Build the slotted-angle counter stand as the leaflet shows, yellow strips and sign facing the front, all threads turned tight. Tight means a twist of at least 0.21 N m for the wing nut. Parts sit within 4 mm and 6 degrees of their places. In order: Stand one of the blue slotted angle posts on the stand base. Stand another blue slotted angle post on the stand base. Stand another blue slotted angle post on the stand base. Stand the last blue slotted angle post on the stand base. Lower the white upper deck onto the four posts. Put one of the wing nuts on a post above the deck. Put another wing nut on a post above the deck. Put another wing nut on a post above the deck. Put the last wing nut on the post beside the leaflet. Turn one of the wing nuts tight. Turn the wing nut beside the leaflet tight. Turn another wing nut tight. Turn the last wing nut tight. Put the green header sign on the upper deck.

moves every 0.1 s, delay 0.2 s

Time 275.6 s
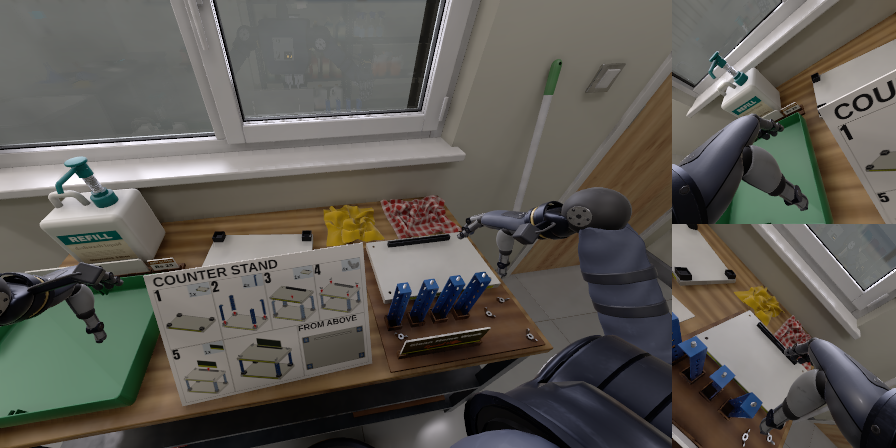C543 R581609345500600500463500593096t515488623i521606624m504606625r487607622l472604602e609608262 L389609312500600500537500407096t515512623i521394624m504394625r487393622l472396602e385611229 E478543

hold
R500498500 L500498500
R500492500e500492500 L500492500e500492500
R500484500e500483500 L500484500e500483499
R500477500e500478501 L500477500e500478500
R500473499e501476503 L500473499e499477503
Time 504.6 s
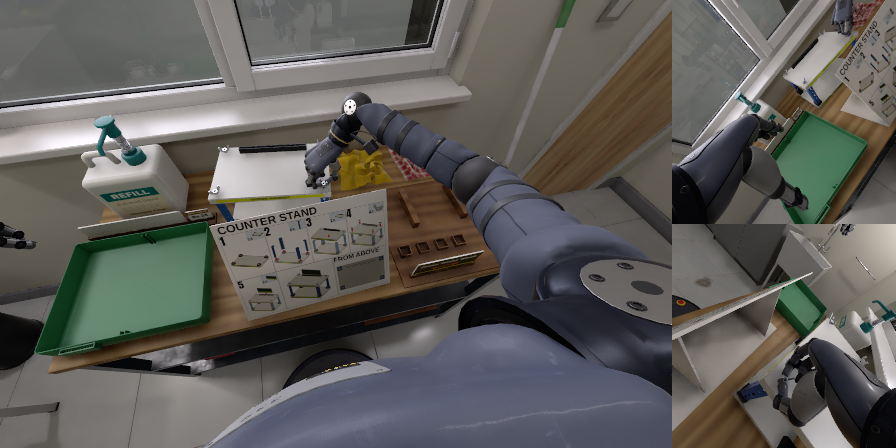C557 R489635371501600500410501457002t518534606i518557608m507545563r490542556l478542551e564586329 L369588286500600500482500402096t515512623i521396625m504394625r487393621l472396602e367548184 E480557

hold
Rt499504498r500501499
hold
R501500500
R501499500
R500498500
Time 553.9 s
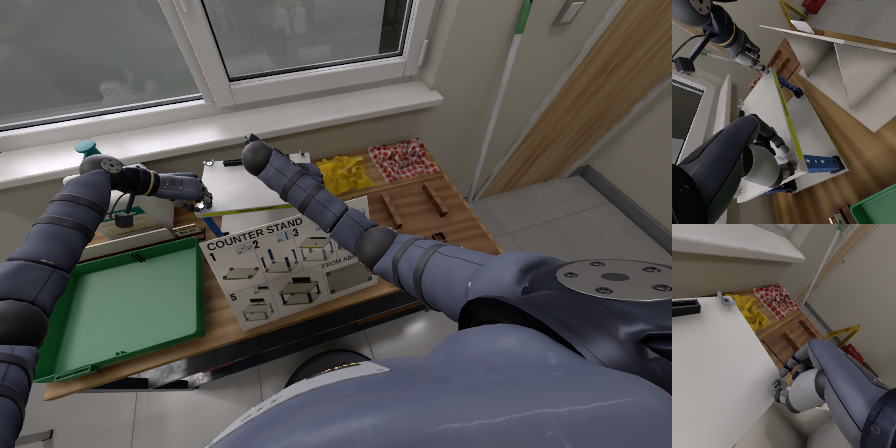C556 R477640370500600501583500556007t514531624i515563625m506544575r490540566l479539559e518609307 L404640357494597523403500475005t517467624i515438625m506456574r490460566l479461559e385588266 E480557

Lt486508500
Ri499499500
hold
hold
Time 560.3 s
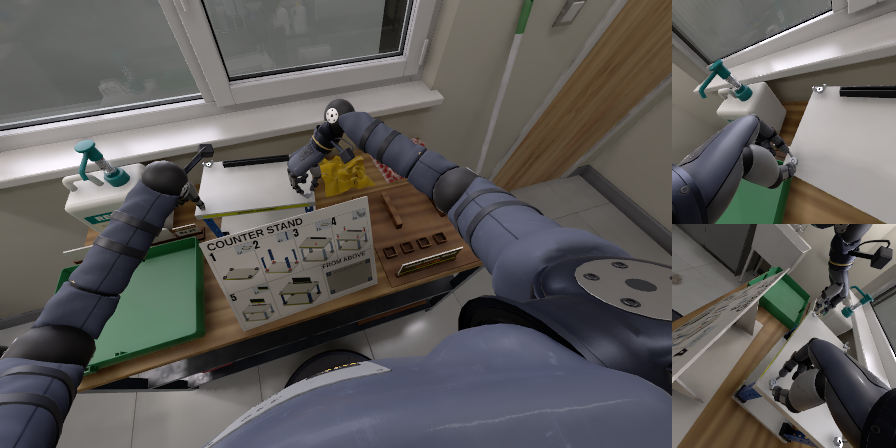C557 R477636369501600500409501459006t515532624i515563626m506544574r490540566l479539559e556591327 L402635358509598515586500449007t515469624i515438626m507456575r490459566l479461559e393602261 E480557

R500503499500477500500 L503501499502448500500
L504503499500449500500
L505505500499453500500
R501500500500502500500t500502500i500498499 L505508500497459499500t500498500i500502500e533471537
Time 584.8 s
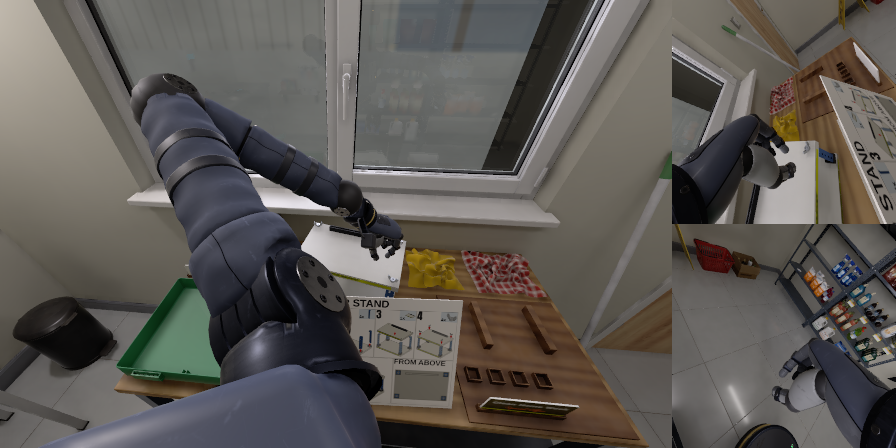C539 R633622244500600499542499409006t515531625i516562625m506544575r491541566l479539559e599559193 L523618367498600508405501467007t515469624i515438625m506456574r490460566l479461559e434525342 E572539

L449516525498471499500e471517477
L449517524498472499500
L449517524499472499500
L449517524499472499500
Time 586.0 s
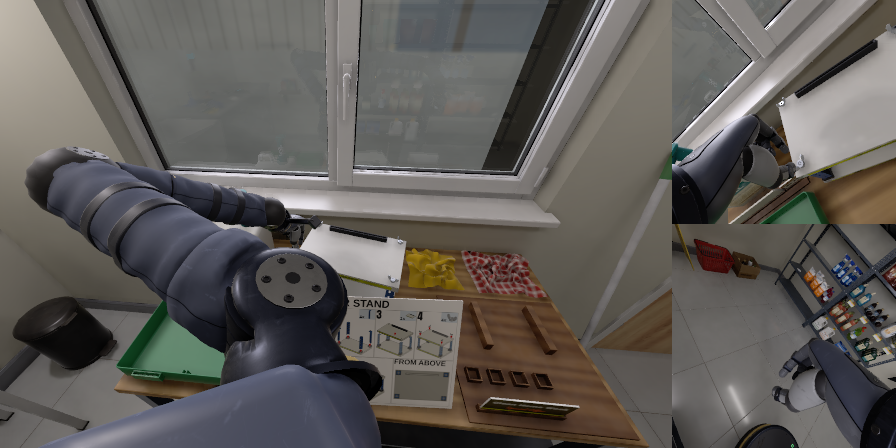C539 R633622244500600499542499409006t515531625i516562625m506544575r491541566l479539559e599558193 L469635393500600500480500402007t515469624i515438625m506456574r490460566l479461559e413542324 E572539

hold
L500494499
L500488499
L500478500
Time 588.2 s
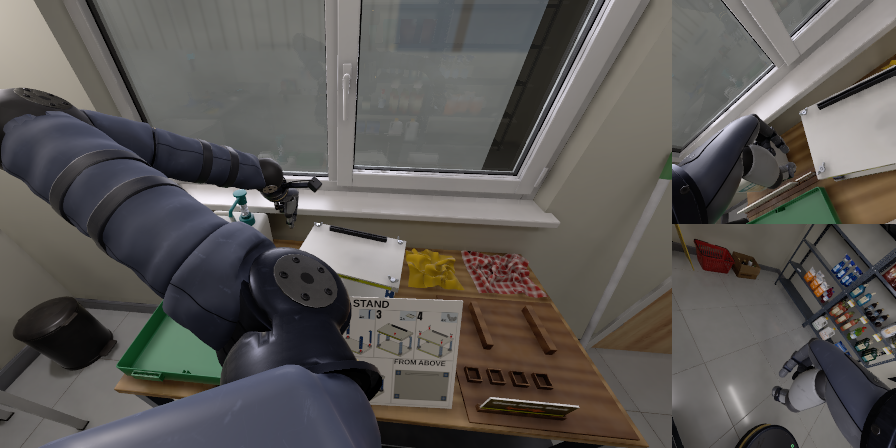C539 R633622244500600499542499409006t515531625i516562625m506544575r491541566l479539559e599559193 L467612396498600496494496400007t515469624i515438625m506456574r490460566l479461559e418523321 E572539

L507485509497497507500
L513486510498503510500
L519487511500509514500
L526489511500515516500
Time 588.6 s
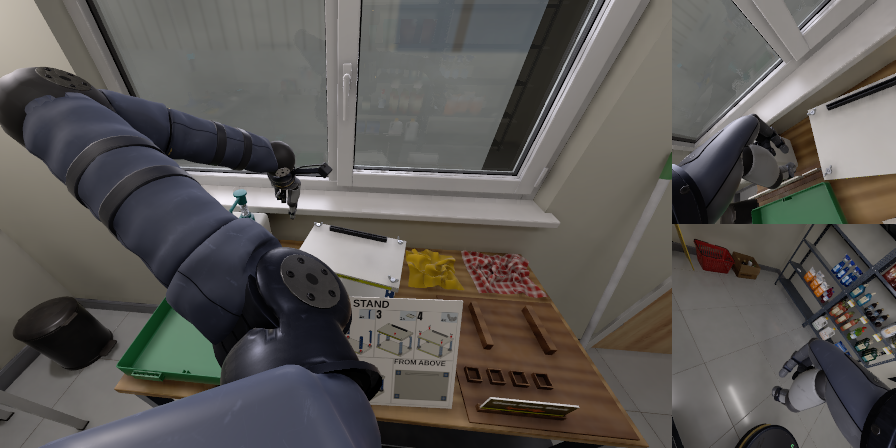C539 R633622244500600499542499409006t515531625i516562625m506544575r491541566l479539559e599559193 L468606399491599492499492400007t515469624i515438625m506456574r490460566l479461559e421520325 E572539

L532490511500519518500
L536493510501522520500
L539496508501523520500
L541499506500523520500e533505530
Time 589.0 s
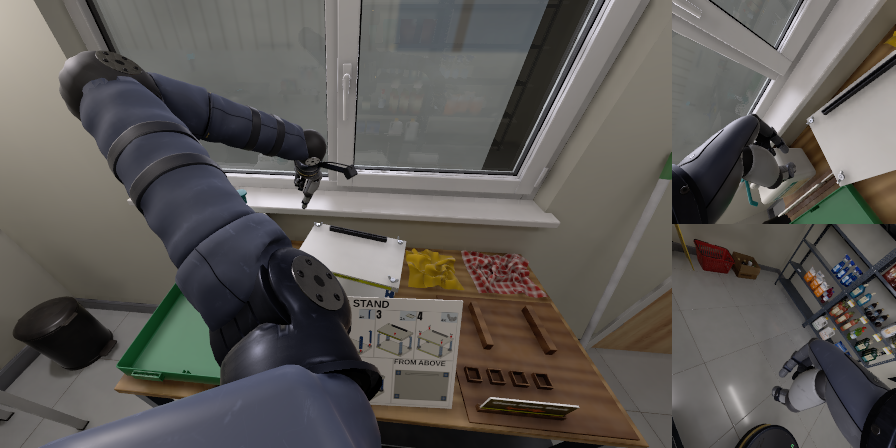C539 R633622244500600499542499409006t515531625i516562625m506544575r491541566l479539559e599559193 L481601404461592500474489404007t515469624i515438625m506456574r490460566l479461559e434518338 E572539

L542502503499523520500e534507529
L542505500498523520500e533513528
L541508497497522519500e531519527
L539512495497521518500e529524525
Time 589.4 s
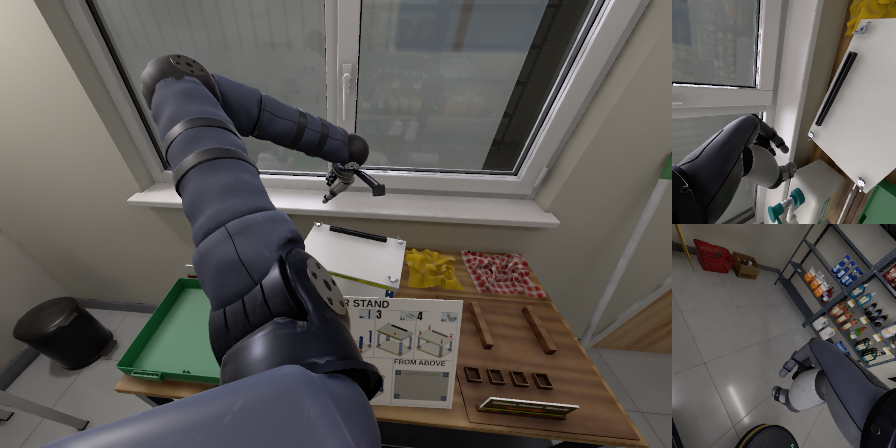C539 R633622244500600499542499409006t515531625i516562625m506544575r491541566l479539559e599559193 L496601406440579514451478415007t515469624i515438625m506456574r490460566l479461559e445520348 E572539

L535515493496520518500e527530523
L530517491495519517500e525534520
L524519489494517516500e520536516
L518522486494516516500e515541513
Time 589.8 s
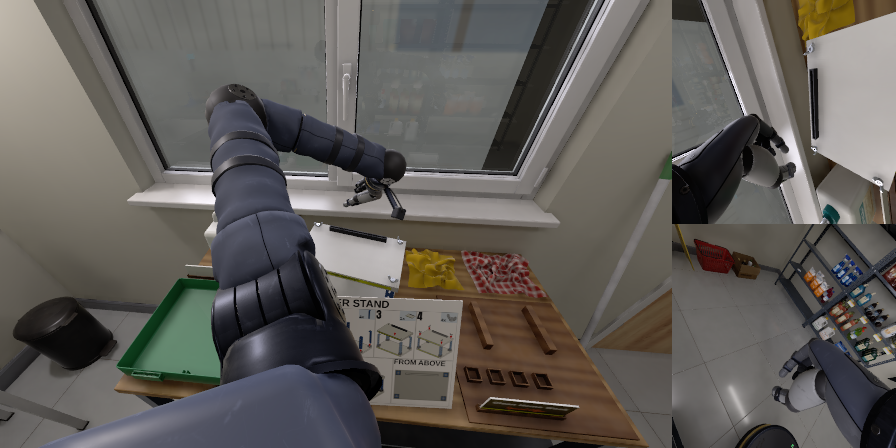C539 R633622244500600499542499409006t515531625i516562625m506544575r491541566l479539559e599559193 L511606404427562531437458435007t515469624i515438625m506456574r490460566l479461559e458530359 E572539

L512526481493516516500e509547509
L506530474494516516500
L501533466495517514500e497556500
L496530459498518510500e488557492
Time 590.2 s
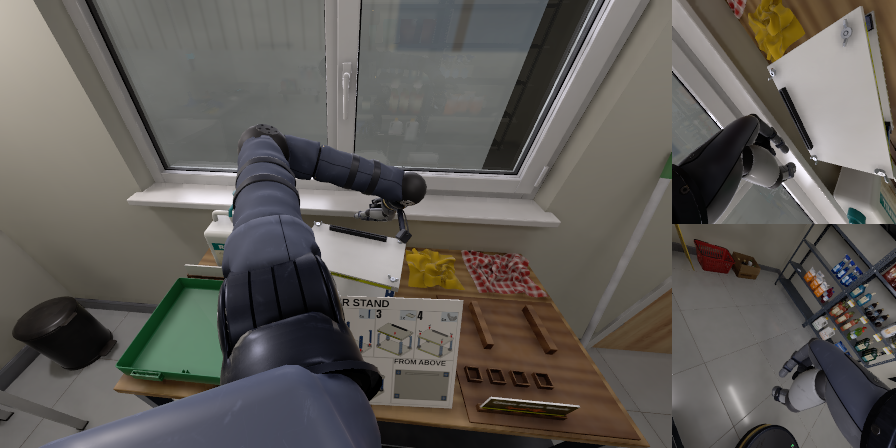C539 R633621244500600499542499409006t515531625i516562625m506544575r491541566l479539559e599557193 L518614398423547544436437455007t515469624i515438625m506456574r490460566l479461559e464547364 E572539

L490525454501516506500e479559484
L486516454503513502500e474555478
L481506458504508498500e470549472
L478497468504499492500e467543467
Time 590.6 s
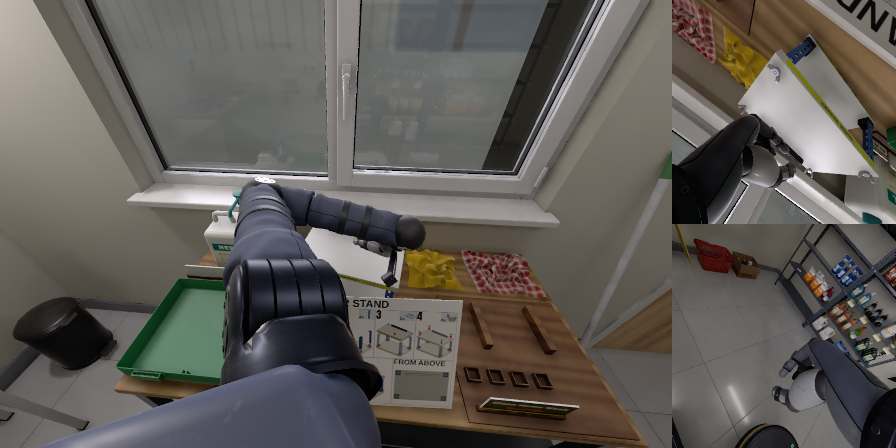C539 R633622244500600499542499409006t515531625i516562625m506544575r491541566l479539559e599559193 L516627381431538561436428472007t515469624i515438625m506456574r490460566l479461559e460573361 E572539

L480493485502489486500e470534467
L486494503498482481500e478525472
L490497515496478478500e484519477
L491497519495477477500e487516480
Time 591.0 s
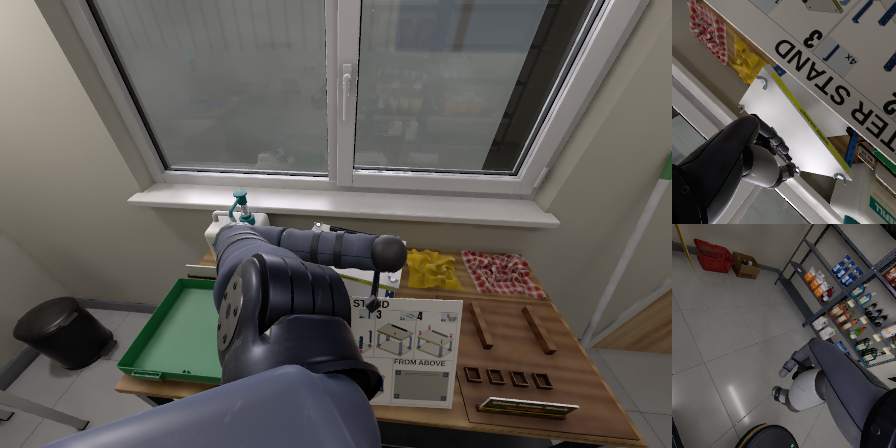C539 R633622244500600499542499409006t515531625i516562625m506544575r491541566l479539559e599559193 L507626371433550556427443463007t515469624i515438625m506456574r490460566l479461559e444594345 E572539

L489496520495477478500e488514480
L485494519496478478500e489513479
L481493519497478479500e488512478
L478493518497479480500e489511479
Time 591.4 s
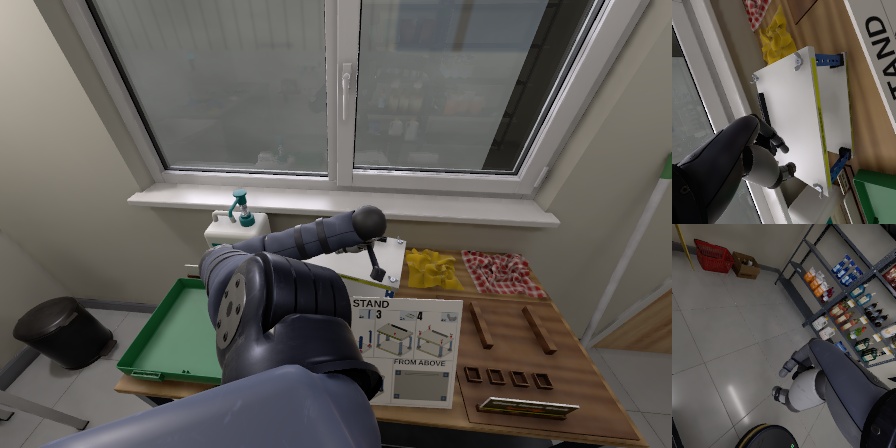C539 R632622244500600499542499409006t515531625i516562625m506544575r491541566l479539559e599559193 L503625377438572531426461444007t515469624i515438625m506456574r490460566l479461559e440599338 E572539

L477492517498479481500e489509480
L475492516499480482500e490508480
L474492515499481483500e491508480
L472492512500482484500e492507480
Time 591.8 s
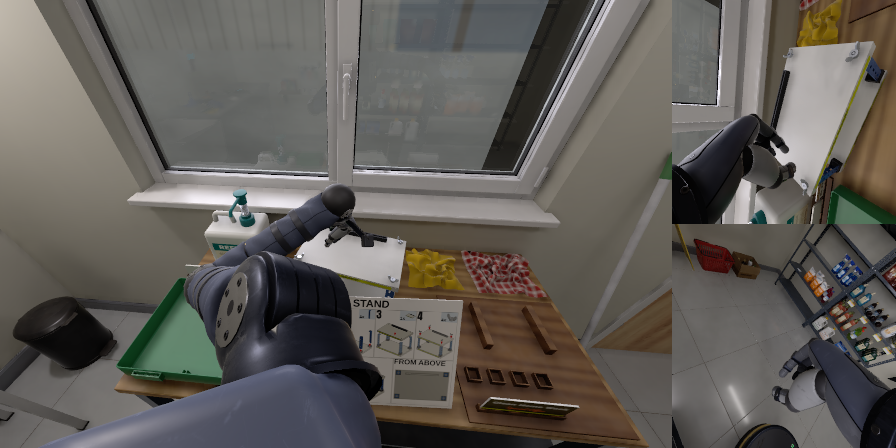C539 R633622244500600499542499409006t515531625i516562625m506544575r491541566l479539559e599559193 L494623385456589511439479424007t515469624i515438625m506456574r490460566l479461559e435603329 E572539

L472492510500484485500e492506481
L473492509501485487500e493505483
L474492508501486488500e494504485
L476493506501487490500e495503486
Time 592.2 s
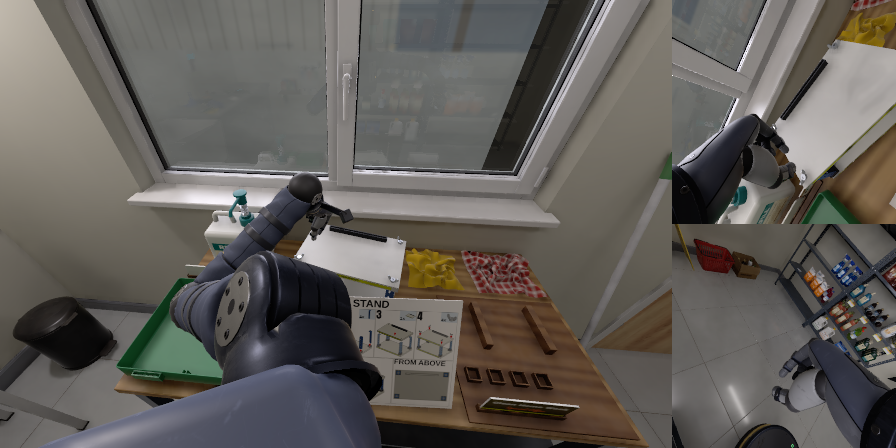C539 R633622244500600499542499409006t515531625i516562625m506544575r491541566l479539559e599558193 L483620390477597501456491410007t515469624i515438625m506456574r490460566l479461559e431607321 E572539

L478494504501489491500e496502487
L480494504501491492500e496502489
L483495503501492493500e497502491
L486496502501493495500e498501493
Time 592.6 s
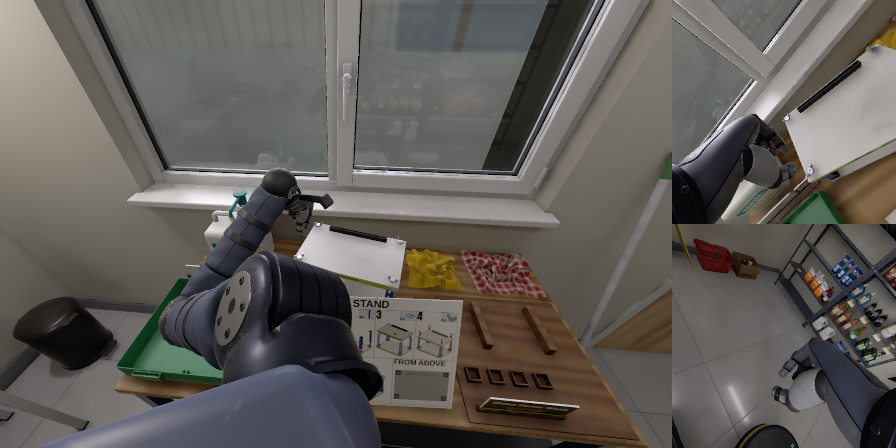C539 R633622244500600499542499409006t515531625i516562625m506544575r491541566l479539559e599559193 L473617392494600499474498403007t515469624i515438625m506456574r490460566l479461559e429608314 E572539

L490497501501495497500
L494497500500497498500
L497499500
hold
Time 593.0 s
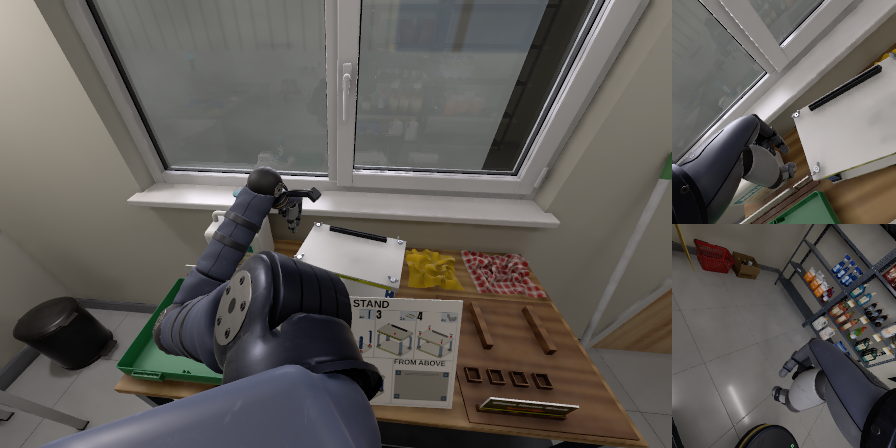C539 R633622244500600499542499409006t515531625i516562625m506544575r491541566l479539559e599559193 L469615393500600500481500402007t515469624i515438625m506456574r490460566l479461559e428609312 E572539

L500500500
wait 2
L500505500
L500511500
L500521500
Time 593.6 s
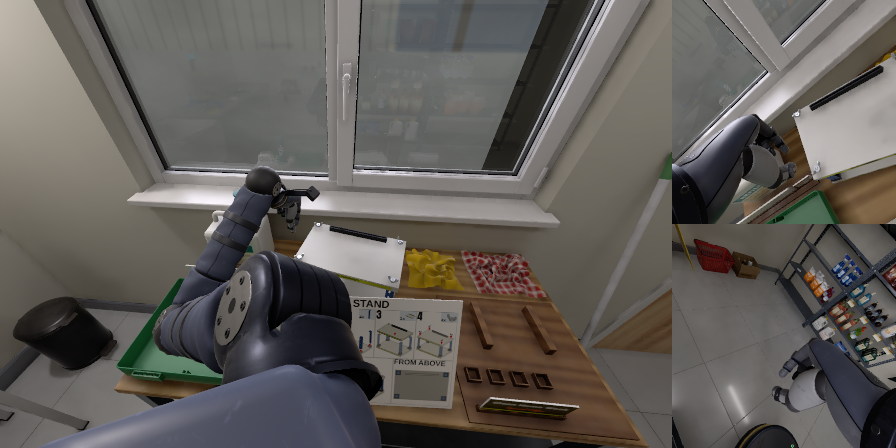C539 R633622244500600499542499409006t515531625i516562625m506544575r491541566l479539559e599559193 L468615393500600500482500402007t515469624i515438625m506456574r490460566l479461559e428609311 E572539

L500530499501500500500
L500534500
L500532500
L500524499
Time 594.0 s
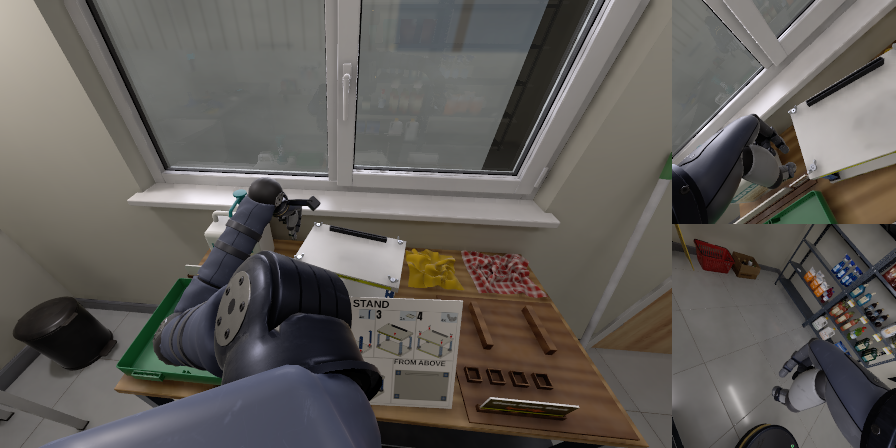C539 R633622244500600499542499409006t515531625i516562625m506544575r491541566l479539559e599559193 L468624393500600500482500402007t515469624i515438625m506456574r490460566l479461559e429612307 E572539

L500516499
L500508500
L500502500
hold
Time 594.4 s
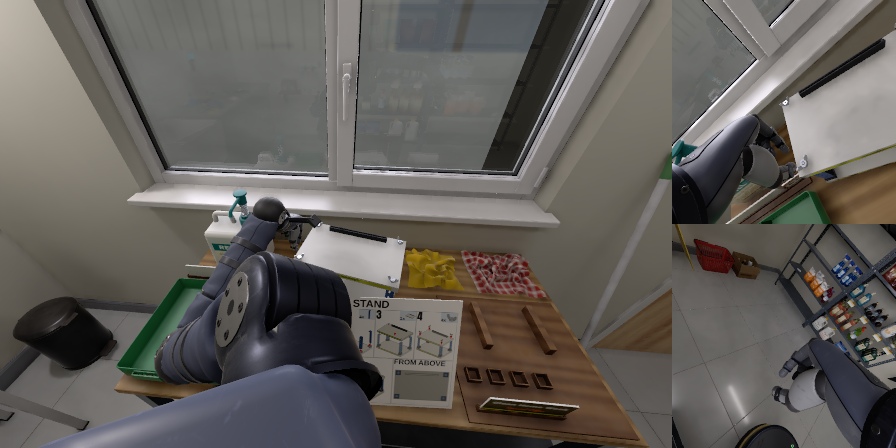C539 R633622244500600499542499409006t515531625i516562625m506544575r491541566l479539559e599559193 L468635393500600500482500402007t515469624i515438625m506456574r490460566l479461559e431616302 E572539

hold
L501505499
L501511499500499500500
L501517499499498500500
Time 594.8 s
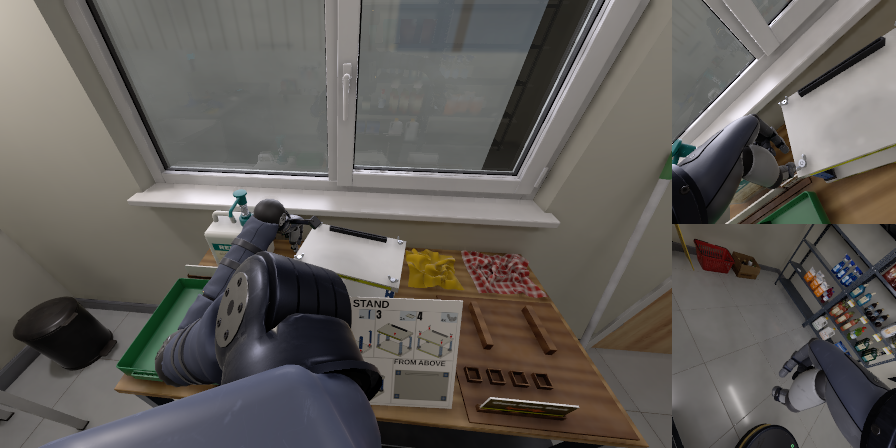C539 R633622244500600499542499409006t515531625i516562625m506544575r491541566l479539559e599559193 L468635393500600501482501402007t515469624i515438625m506456574r490460566l479461559e431616302 E572539

L502519499
L501516499500499500500
L501511499500502500500t500498500i500502500
L500506500500516500500t500494498i501507498m500500499r500500499
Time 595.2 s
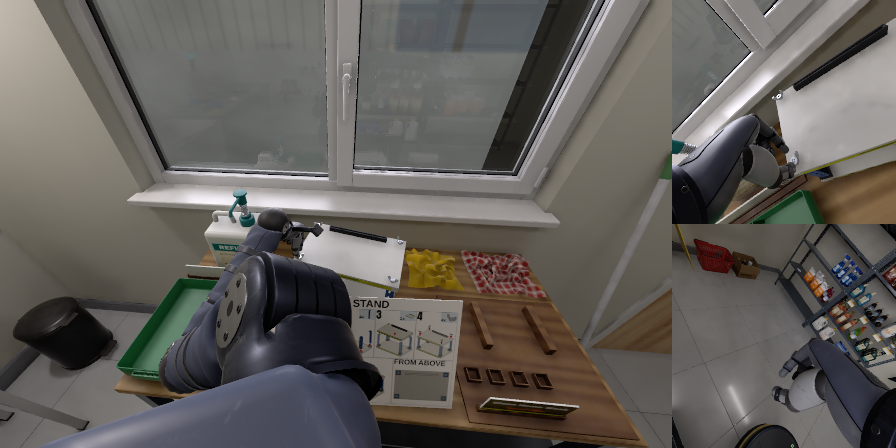C539 R633622244500600499542499409006t515531625i516562625m506544575r491541566l479539559e599559193 L469643393500600500484500401007t515469624i515438625m506456574r490460566l479461559e433618300 E572539

L500504500500531500500t500498500i500502500m500501500r499500500
L499501500500539500500t500492498i501508498m500500499r500500499l500500499
L499500500500540499500t502485495i503514495m500500497r500500497l501500497
L499500501500540499500t501482493i503519492m500500497
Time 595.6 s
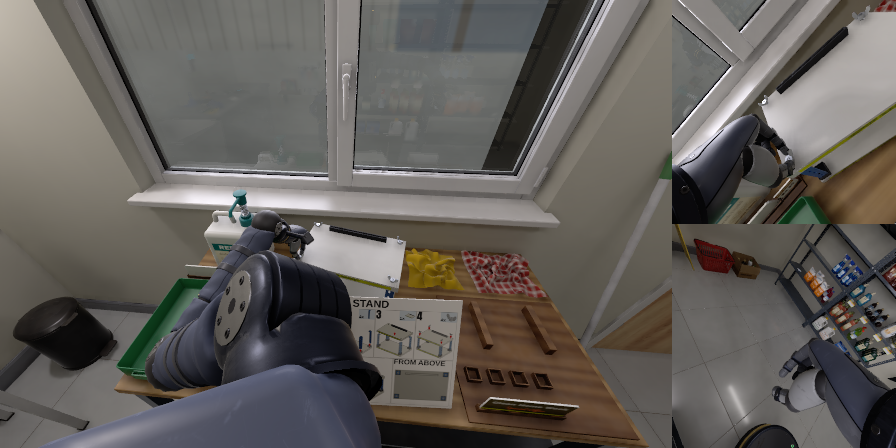C539 R633622244500600499542499409006t515531625i516562625m506544575r491541566l479539559e599559193 L469645393499600499455499411002t515466624i516441625m506457574r490460566l479461559e429614300 E572539

L500500502500541499500t499487495i502514494m500500497r500500497
L500500502500541500500t496492498i502512496m500500497r500500497l501499497
L501500501500538499500t493494499i502510497m500500497
L501500499500527499500t489497499i501508497m500500497r500500497
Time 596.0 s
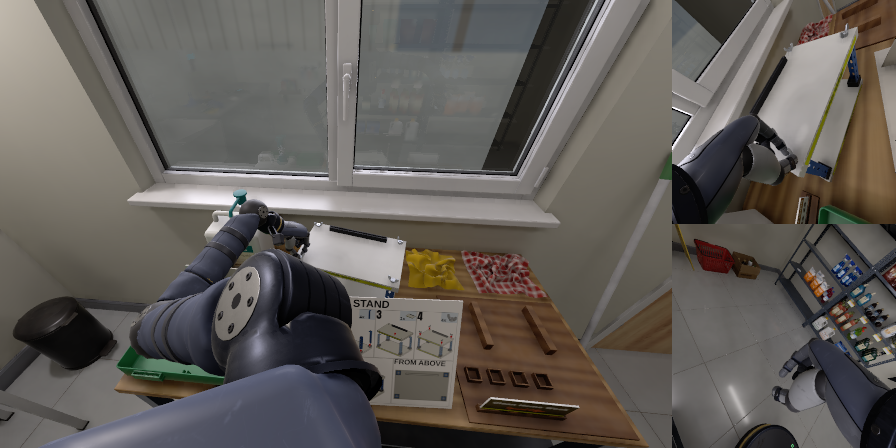C539 R633622244500600499542499409006t515531625i516562625m506544575r491541566l479539559e599559193 L469645393499600500413499451000t525460622i516443624m506456571r490460563l479461557e422604308 E572539

L501500498500515499500t487500500i501506498m500500497r500500497l500500498
Lt485502501i501503499m500500497
L501500497500503500500t483504502i500502500m500500497r499499499l500499499
Lt483505502i500501500m500500499r499498500l500499500
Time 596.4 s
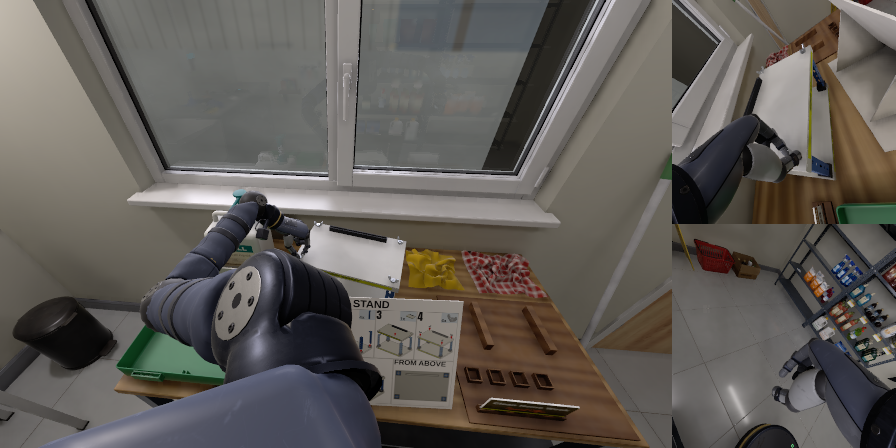C539 R633622244500600499542499409006t515531625i516562625m506544575r491541566l479539559e599559192 L469645394500600500402500481000t532459621i516443625m506456567r491460559l479460553e423600317 E572539

Lt483506502i500500499m500500502r499498501l500500502
L500499499500500500500i500499500m500500503r500499502
Lt483506502m500500504r500500503l500501503
hold
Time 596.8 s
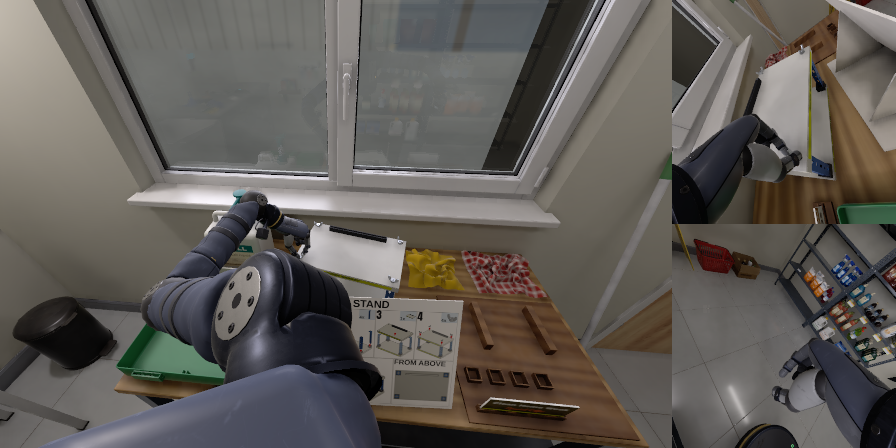C539 R633622244500600499542499409006t515531625i516562625m506544575r491541566l479539559e599559193 L469645394500600500402500481000t532459622i516442625m507456567r490459559l479460554e424600317 E572539

hold
L500499499500500500500
hold
hold
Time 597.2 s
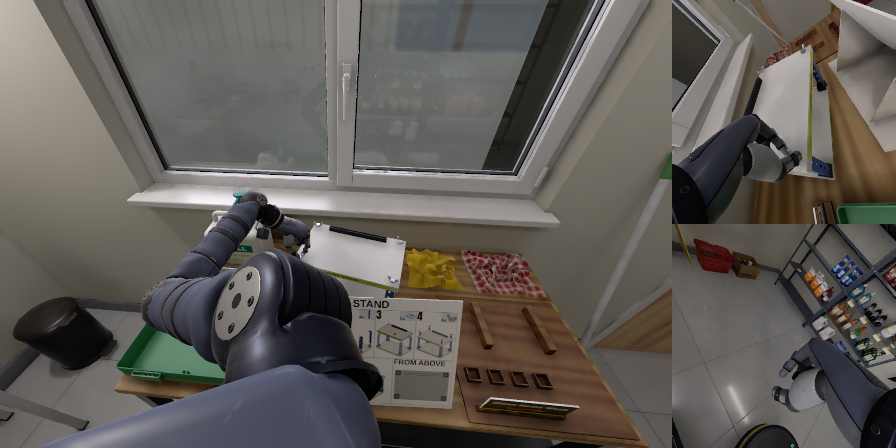C539 R633622244500600499542499409006t515531625i516562625m506544575r491541566l479539559e599559193 L469645394500600500402500480000t532459622i516442625m507456570r490459562l478460556e423600317 E572539

hold
Lt487507503m500500501r500500501
L500500498500500500500t488507503l501500501
L500500496501497500500t488508503i500498500m500500502r500500502l501500502
L500501496501490500500t488509503i500496501m500501503r500500502l500500502
L500501496500482499500t488509503m500501503r500500502l500500502
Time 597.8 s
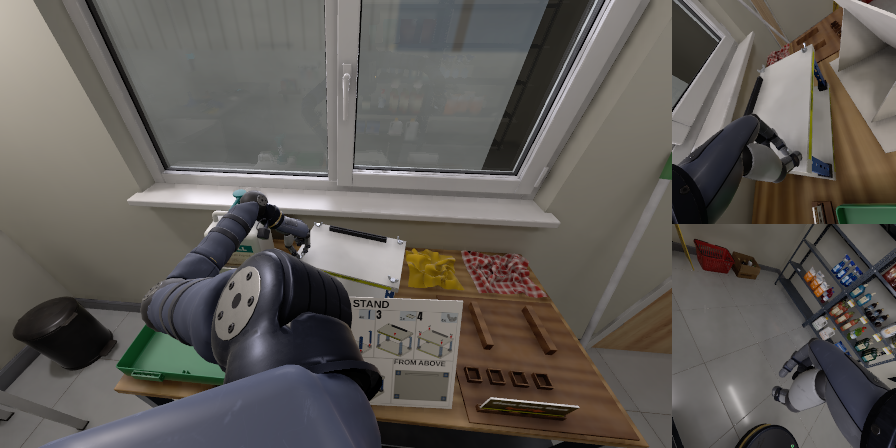C539 R633622244500600499542499409006t515531625i516562625m506544575r491541566l479539559e599559193 L469645394499600500403499477000t532460622i516442625m507456570r490459563l479461557e423600316 E572539

L500501496500476499500t486511503i499495501m500500502
L499501497500472500500t486511502i499496500r500501501
L499501498500471500500t484512501r500501501
L498499499500473500500t484511501i500498500
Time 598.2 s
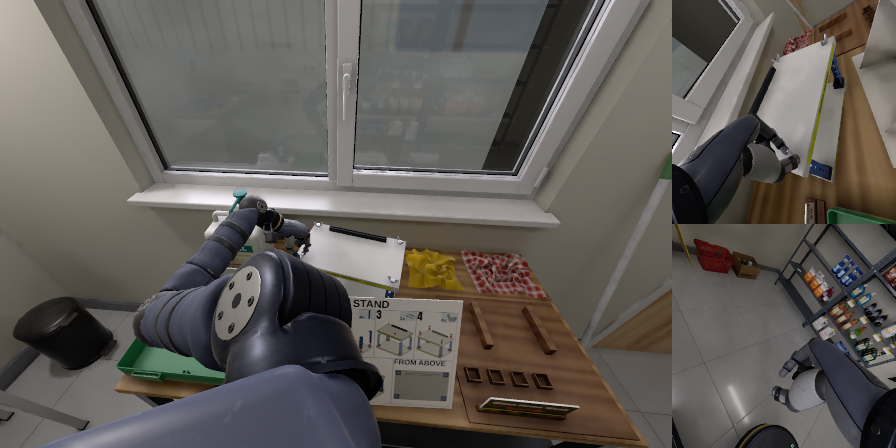C539 R633622244500600499542499409006t515531625i516562625m506544575r491541566l479539559e599559193 L469645393500600500413500450000t524463624i515439625m507457574r490459565l478461559e422603309 E572539

L498492500500477500500t486511500i500499500
L498486504501482500500t488511500i500501500
L501482514501488501500
L506482524501494501500t501500501
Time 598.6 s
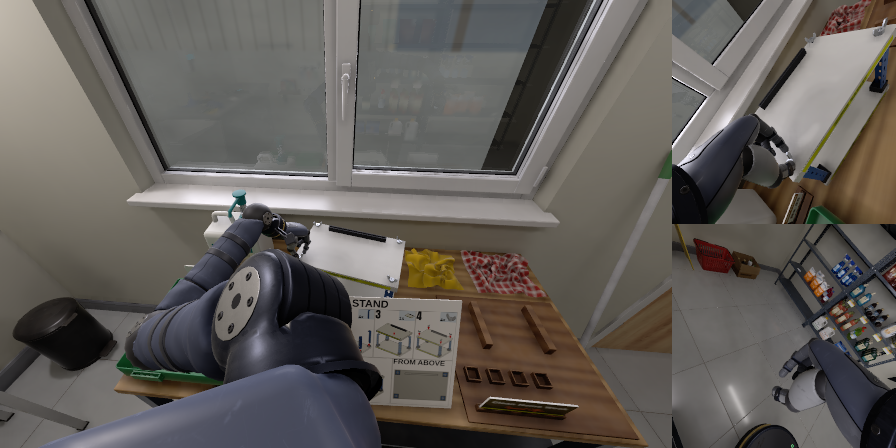C539 R632622244500600499542499409006t515531625i516562625m506544575r491541566l479539559e598559193 L470643393500600499434500425008t514469624i515436626m507456574r490460566l479461559e422606304 E572539

L512486537501498502500t508495501
L516491546501499502500t509493501
L518494551502499503500
L518496552502499503500
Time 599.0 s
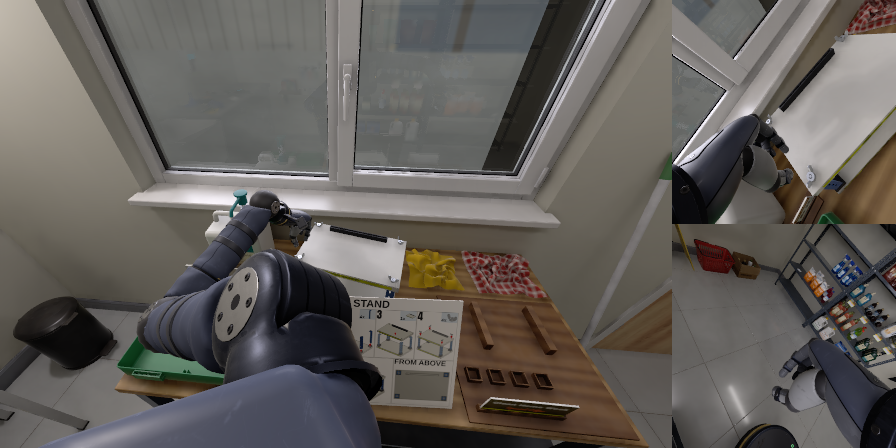C539 R633622244500600499542499409006t515531625i516562625m506544575r491541566l479539559e599559193 L473637403499600501443500418012t509474625i515437626m507456574r490460566l479461559e425604313 E572539

L516496548502499502500
L514497541502499502500
L510498528502499502500
L506498517
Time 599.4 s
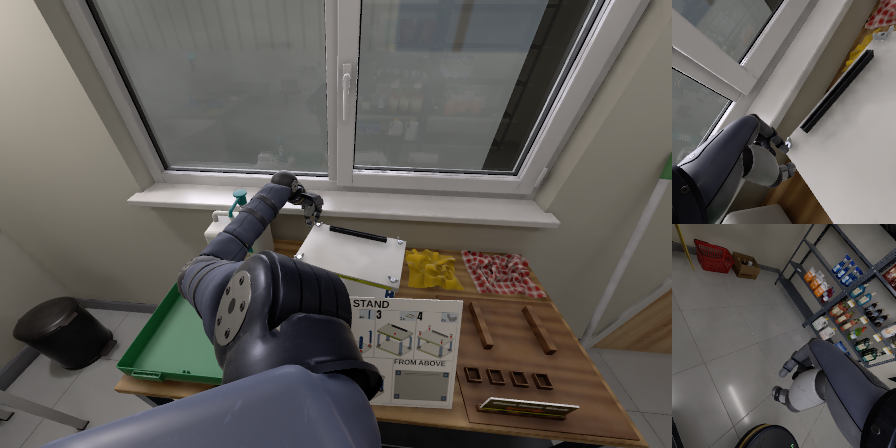C539 R633622244500600499542499409006t515531625i516562625m506544575r491541566l479539559e599559193 L480635424495600502444499417007t514469625i515437626m507456574r490460566l479461559e434599333 E572539

L502499508
hold
L500500500501500500500
hold
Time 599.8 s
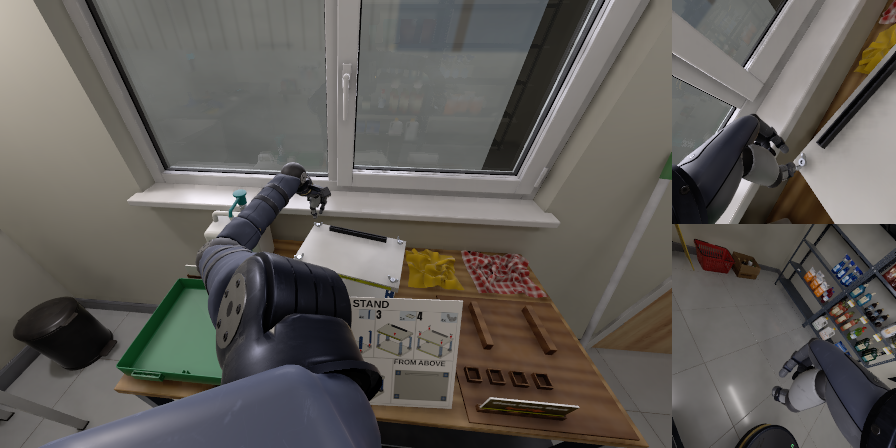C539 R633622244500600499542499409006t515531625i516562625m506544575r491541566l479539559e599559193 L483634433493600503445499417007t514469625i515437626m507456574r490460566l479461559e439595340 E572539

L500501499
L500506499
L500512499
L500517499
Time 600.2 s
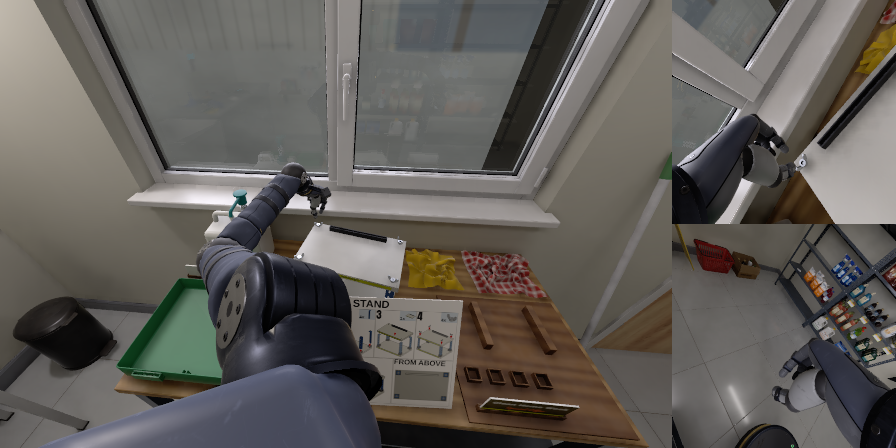C539 R633622244500600499542499409006t515531625i516562625m506544575r491541566l479539559e599559193 L483634433493600504445500417007t514469625i515437626m507456574r490460566l479461559e439596340 E572539

L499519499
L500516500501500500500
L500510500501503500500
L500506499501517501500
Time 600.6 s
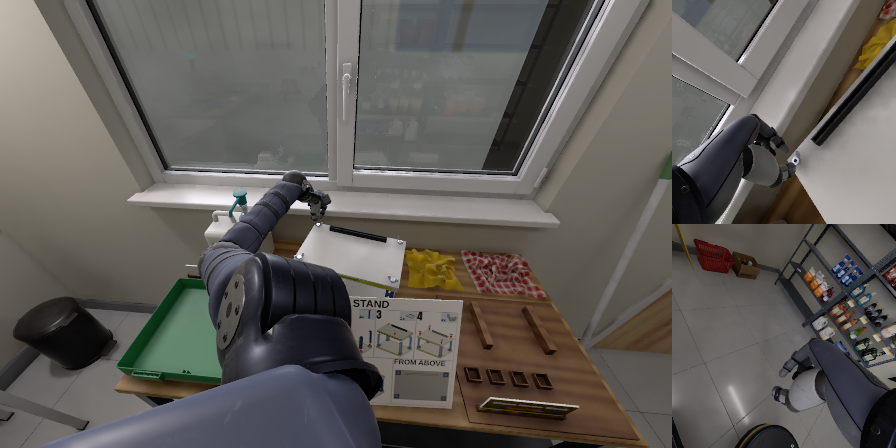C539 R633622244500600499542499409006t515531625i516562625m506544575r491541566l479539559e599559193 L483641433493600504445500417007t514469625i515437626m507456574r490460566l479461559e440598339 E572539

L500504498502533502500
L500502499503541502500
L500500499503543502500
L500500499502543501500
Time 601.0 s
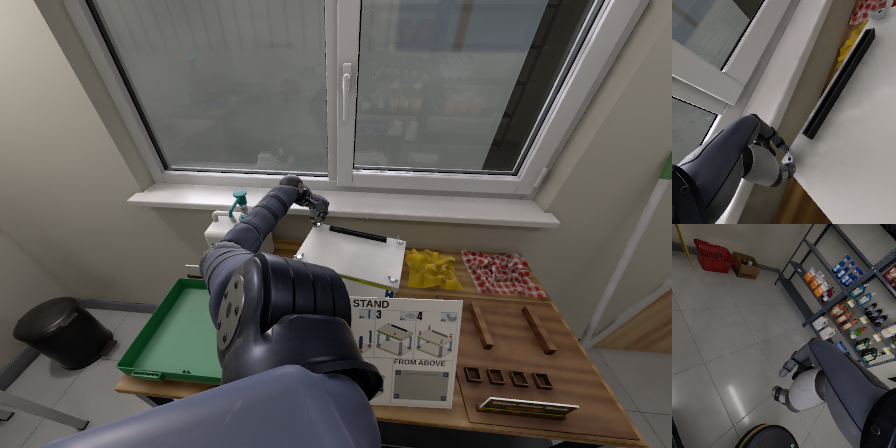C539 R633622244500600499542499409006t515531625i516562625m506544575r491541566l479539559e599559193 L483644433493599509421500439007t514469625i515437626m507456574r490460566l479461559e441596342 E572539

L500500500501537500500t500500499
L500498500501507500500i500501500
L500497500500473500500t499499499
L500495500498456499500t498498499e481521474
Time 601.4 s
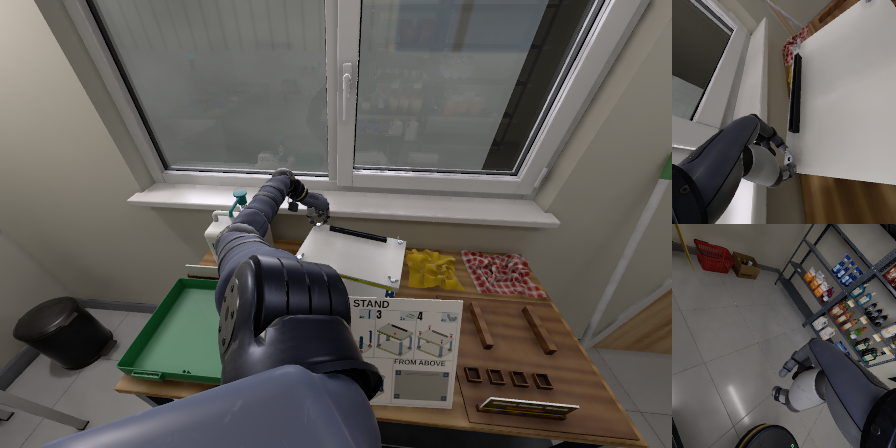C539 R633622244500600499542499409006t515531625i516562625m506544575r491541566l479539559e599559193 L483644432499599513401500488008t516470625i515437626m507456574r490460566l479461559e447592348 E572539

L500493500497451498500t499499500e499532476
L500492501497449497500e513536480
L500493502497447496500e515528485
L500494502498446495500e516520492
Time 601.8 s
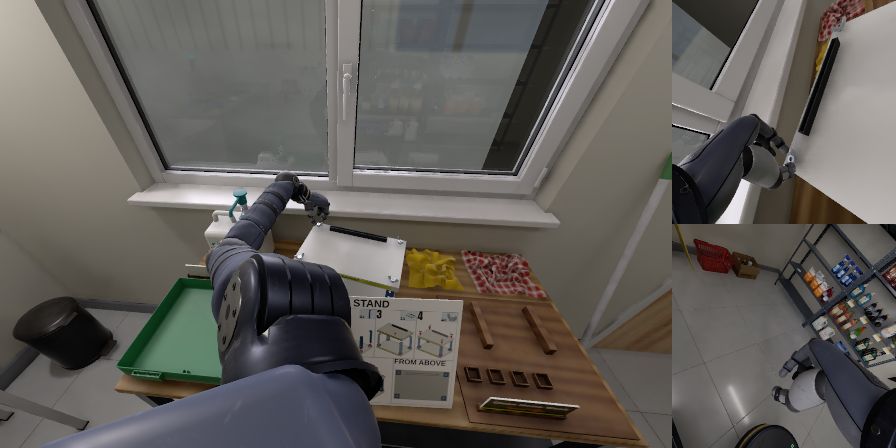C539 R633621244500600499542499409006t515531625i516562625m506544575r491541566l479539559e599558193 L483642433494599508421500438007t515469624i515438626m507456574r490460566l479461559e444600341 E572539

L499496501499444494500
L498498500500442493500
L498500499501441493500
L499500499502441493500
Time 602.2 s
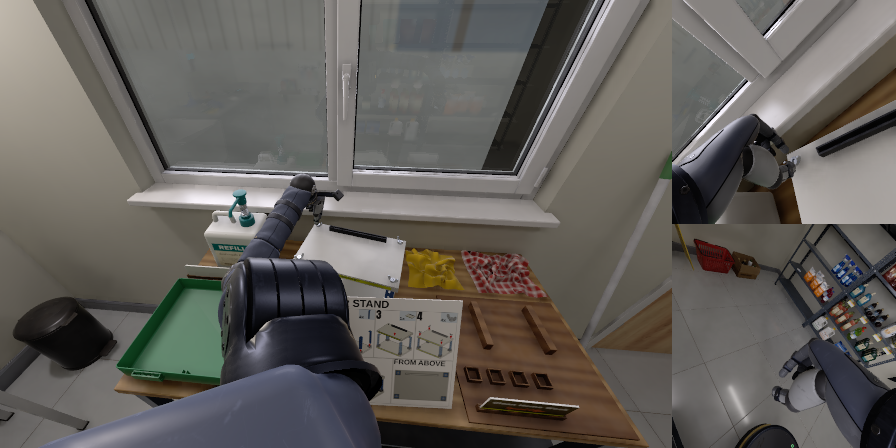C539 R633622244500600499542499409006t515531625i516562625m506544575r491541566l479539559e599559193 L483640433499600501489501401007t515469624i515438626m507456574r490460566l479461559e451610336 E572539

L500501498503441495500
L500501498503441497500e544495519
L501500498503441499500
L501499498502443500500
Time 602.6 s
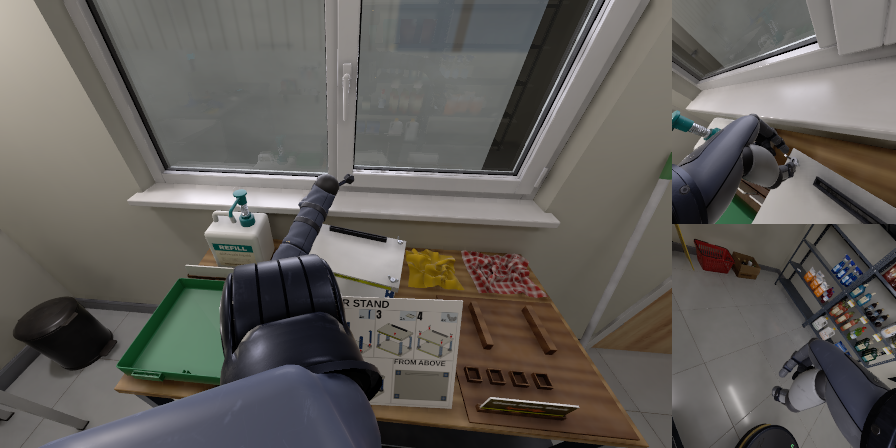C539 R633622244500600499542499409006t515531625i516562625m506544575r491541566l479539559e599559193 L482640433507599507569500428007t515469624i515438626m507456574r490460566l479461559e467615339 E572539

L501502498500451501500
L501505499499460501500
L501506500499465500500
L500505500499484500500
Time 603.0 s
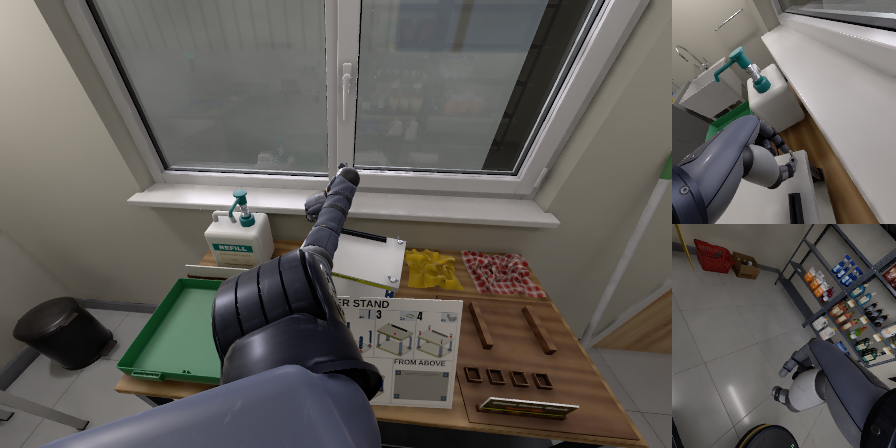C539 R633622244500600499542499409006t515531625i516562625m506544575r491541566l479539559e599559193 L483641432500599514600500500007t515469624i515438626m507456574r490460566l479461559e486607349 E572539

L499505499500513500500
L499506498500532500500
L498504499500542500500e462537472
L498502500499551500500
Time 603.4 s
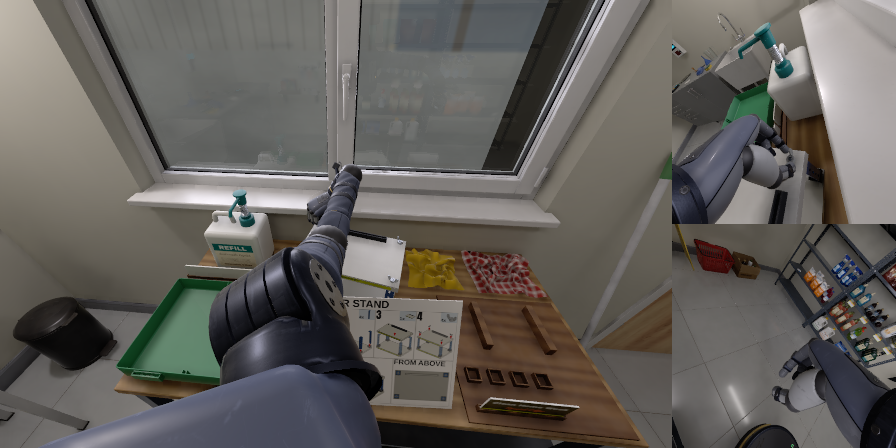C539 R632622244500600499542499409006t515531625i516562625m506544575r491541566l479539559e599559193 L483644432498599513599500514007t515469624i515437626m507456574r490460566l479461559e488606349 E572539

L499502501498557501500
L499501502496559502500
L500500502496559504500e452502482
L501500502497559505500i500501499
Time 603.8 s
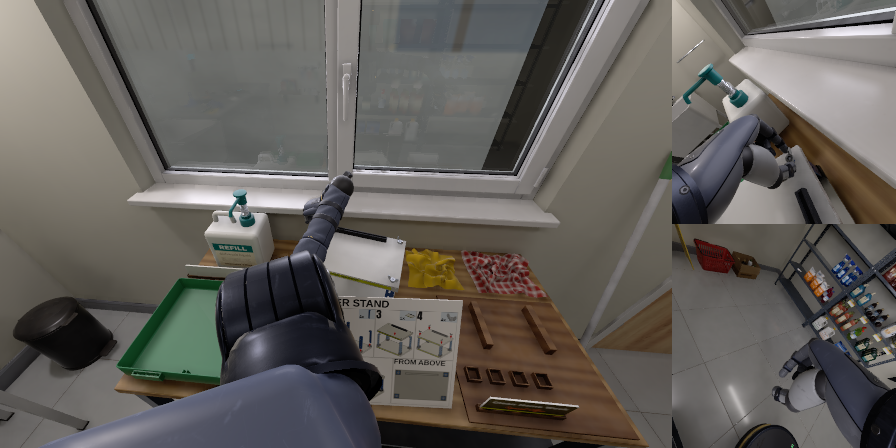C539 R633622244500600499542499409006t515531625i516562625m506544575r491541566l479539559e599559193 L483644432505599510587501451007t516469624i515437626m507456574r490460566l479461559e474614341 E572539

L501500502498559506500
L502500501499559507500
L502499500500557507500t499499500
L502500500502554506500t499497499i500502499
